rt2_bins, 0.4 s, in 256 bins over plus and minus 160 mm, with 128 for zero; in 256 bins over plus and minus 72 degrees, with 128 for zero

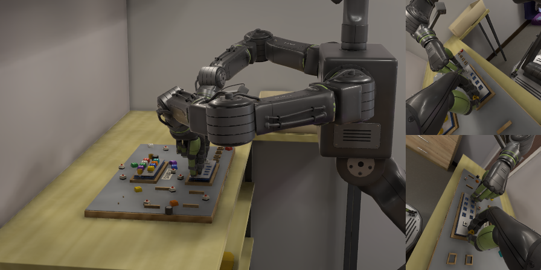R 406 -68 53, -1 0 -100, 29 96 -1, 5, tips 16 37 123, 23 58 125, 6 57 124, -10 43 56, -22 42 51. L 408 72 54, 0 0 -100, 17 98 0, 4, tips 15 -37 125, 24 -56 125, 6 -56 125, -10 -40 57, -21 -40 52. Base. Camera 174 1693 581, 13 -96 -26, -99 -13 0

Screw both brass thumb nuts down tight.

0 127 128 128 128 128 81 255 128 128 128 128 128 128 128 128 128 128 128 128 128 128 128 129 127 128 128 128 81 255 128 128 128 128 128 128 128 128 128 128 127 127 128 128 128 128 128 128
